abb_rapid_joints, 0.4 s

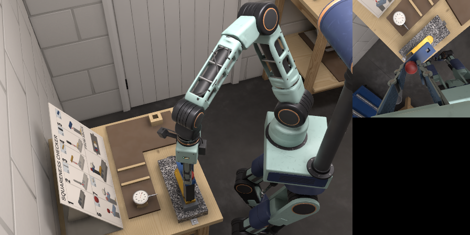R joints 20 24 75 108 -26 68 64, 349 274 224, 0 0 -100, 0 -100 0, 32. Torso joints 370. Base. Camera 242 964 1295, 13 -64 -75, -99 -16 -3
MoveAbsJ [19.8,24.3,74.9,107.9,-25.6,67.6,64.2], vmax, fine, tool0;
g_MoveTo 32.2;
Set_torso [369.6];
Set_base [0.0,0.0,0.0];

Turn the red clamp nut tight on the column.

MoveAbsJ [13.8,18.9,65.1,107.2,-19.3,66.4,94.7], vmax, fine, tool0;
g_MoveTo 0.0;
